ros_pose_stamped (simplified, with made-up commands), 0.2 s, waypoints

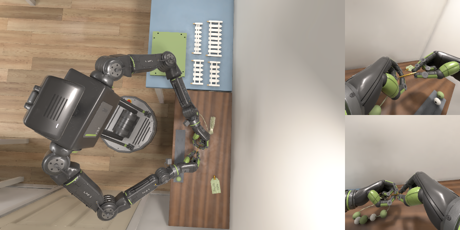R 573 65 135, 8 79 -61, 95 12 27, 0, tips 15 38 125, 17 53 125, 6 44 68, -10 42 60, -22 40 55. L 581 95 98, 24 -83 -50, -96 -14 -24, 0, tips 17 -39 105, 19 -53 107, 7 -45 65, -10 -43 58, -22 -41 52. Base. Camera 415 82 1263, -5 10 -99, 89 46 0
right_pose: {position: {x: 0.5726, y: 0.0651, z: 0.1349}, orientation: {x: -0.549, y: -0.710, z: -0.374, w: 0.233}}
right_gripper: {position: 0.0000}
right_thumb: {thumb_x: 0.0154, thumb_y: 0.0384, thumb_z: 0.1245}
right_index: {index_x: 0.0166, index_y: 0.0533, index_z: 0.1254}
right_middle: {middle_x: 0.0062, middle_y: 0.0436, middle_z: 0.0677}
right_ring: {ring_x: -0.0097, ring_y: 0.0418, ring_z: 0.0603}
right_little: {little_x: -0.0216, little_y: 0.0401, little_z: 0.0547}
left_pose: {position: {x: 0.5813, y: 0.0948, z: 0.0977}, orientation: {x: 0.614, y: -0.610, z: 0.439, w: 0.243}}
left_gripper: {position: 0.0000}
left_thumb: {thumb_x: 0.0172, thumb_y: -0.0394, thumb_z: 0.1053}
left_index: {index_x: 0.0191, index_y: -0.0526, index_z: 0.1072}
left_middle: {middle_x: 0.0067, middle_y: -0.0446, middle_z: 0.0646}
left_ring: {ring_x: -0.0101, ring_y: -0.0426, ring_z: 0.0581}
left_little: {little_x: -0.0223, little_y: -0.0413, little_z: 0.0520}
base: {forward: 0.0000, left: 0.0000, turn_left: 0.000}

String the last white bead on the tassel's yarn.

right_pose: {position: {x: 0.5724, y: 0.0651, z: 0.1350}, orientation: {x: -0.549, y: -0.710, z: -0.373, w: 0.233}}
right_thumb: {thumb_x: 0.0176, thumb_y: 0.0453, thumb_z: 0.1226}
right_index: {index_x: 0.0175, index_y: 0.0470, index_z: 0.1232}
right_middle: {middle_x: 0.0062, middle_y: 0.0435, middle_z: 0.0683}
right_ring: {ring_x: -0.0097, ring_y: 0.0420, ring_z: 0.0602}
right_little: {little_x: -0.0212, little_y: 0.0401, little_z: 0.0549}
left_gripper: {position: 0.0051}
left_thumb: {thumb_x: 0.0179, thumb_y: -0.0328, thumb_z: 0.1077}
left_index: {index_x: 0.0182, index_y: -0.0606, index_z: 0.1081}
left_middle: {middle_x: 0.0067, middle_y: -0.0428, middle_z: 0.0701}
left_ring: {ring_x: -0.0101, ring_y: -0.0407, ring_z: 0.0652}
left_little: {little_x: -0.0213, little_y: -0.0394, little_z: 0.0586}
